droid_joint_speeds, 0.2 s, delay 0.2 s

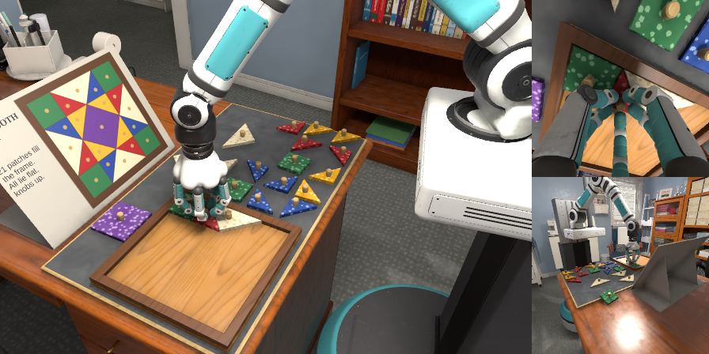R joints -17 43 103 0 34 -125, 567 152 61, 0 0 -100, -79 61 0, 21, tips 0 -18 146, 17 -6 147, 11 15 146, -11 15 146, -17 -6 146. Torso joints 686. Base. Camera 241 770 704, 23 -74 -63, -95 -30 1

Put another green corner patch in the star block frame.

[0.34, -0.01, -0.19, 0.05, 0.24, -0.21, 0.83, 0.000, 0.000, 0.000, 0.000, 0.000, 0.000, 0.000, 0.000, 0.000, 0.000, 0.000, 0.000, 0.000, 0.000, 0.000, 0.000, 0.000, 0.000, 0.00]
